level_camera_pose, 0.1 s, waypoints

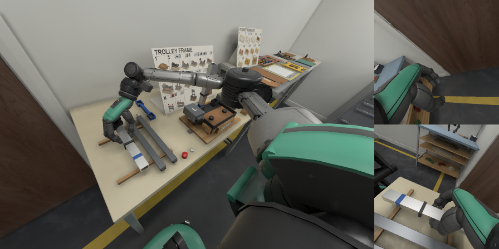R -163 374 285, 23 94 -25, -75 0 -66, 22, tips 15 29 124, 24 66 125, 7 66 125, -10 41 57, -22 41 52. L -565 270 -199, 1 100 0, 92 0 -38, 31, tips 15 -24 125, 24 -70 125, 6 -70 125, -10 -40 66, -21 -39 60. Base. Head -42 34. Camera 1199, 11 69 71, 99 -16 0
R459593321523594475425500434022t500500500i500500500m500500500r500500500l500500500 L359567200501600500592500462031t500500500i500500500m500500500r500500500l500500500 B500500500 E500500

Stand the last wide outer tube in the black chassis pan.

R459593321523594474425500434008t502521493i499489497m499489496 L359567200500600500593500462031i500499500 E505501
